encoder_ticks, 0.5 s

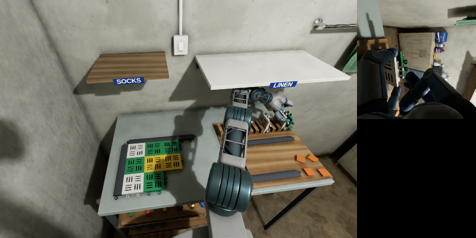R joints 8 19 75 29 60 18 58, 644 -550 975, -3 -91 -42, -72 -27 64, 35, tips 0 -70 158, -24 0 96, 0 -17 125, -75 0 160. Torso joints 563. Base. Camera 23 150 1541, 73 -11 -67, -15 -99 0
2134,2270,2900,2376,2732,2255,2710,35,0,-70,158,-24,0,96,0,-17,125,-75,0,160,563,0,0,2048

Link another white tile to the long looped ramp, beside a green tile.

1868,2587,2854,2502,2685,2073,2785,20,0,-59,159,-23,0,98,0,-20,121,-57,0,162,562,0,0,2048
